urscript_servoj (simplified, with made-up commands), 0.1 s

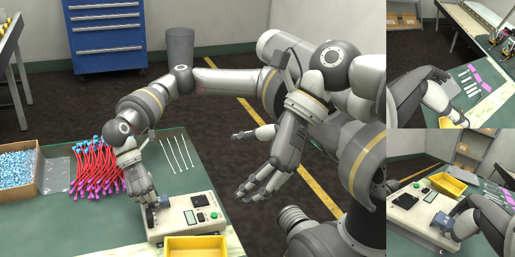R joints -51 137 89 89 127 -70 -41, 679 -95 53, -38 3 -93, 7 100 0, 12, tips 14 22 104, 13 55 105, 5 38 53, -8 36 47, -18 35 43. L joints 45 127 41 132 -75 76 -21, 602 208 363, 61 -48 -63, -25 -87 42, 81, tips 13 10 103, 18 -89 104, 3 -89 105, -11 -90 102, -24 -88 86. Torso joints 61. Camera 809 627 706, -26 -82 -51, -95 30 0
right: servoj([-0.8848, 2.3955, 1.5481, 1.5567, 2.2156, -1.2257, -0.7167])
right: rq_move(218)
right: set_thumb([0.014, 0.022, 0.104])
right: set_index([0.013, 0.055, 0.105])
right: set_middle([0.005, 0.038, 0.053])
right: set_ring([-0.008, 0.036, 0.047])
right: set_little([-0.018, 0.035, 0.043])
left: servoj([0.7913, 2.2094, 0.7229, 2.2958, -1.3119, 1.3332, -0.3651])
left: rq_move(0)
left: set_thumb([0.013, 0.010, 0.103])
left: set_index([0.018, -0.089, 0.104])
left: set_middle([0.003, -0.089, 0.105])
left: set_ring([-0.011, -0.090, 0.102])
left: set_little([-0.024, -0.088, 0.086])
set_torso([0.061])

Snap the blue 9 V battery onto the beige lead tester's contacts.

right: servoj([-0.8788, 2.3869, 1.5474, 1.5731, 2.2049, -1.2161, -0.7194])
right: rq_move(255)
right: set_thumb([0.014, 0.036, 0.100])
right: set_index([0.015, 0.041, 0.100])
right: set_ring([-0.009, 0.036, 0.047])
left: servoj([0.7940, 2.2102, 0.7250, 2.2938, -1.3096, 1.3348, -0.3663])
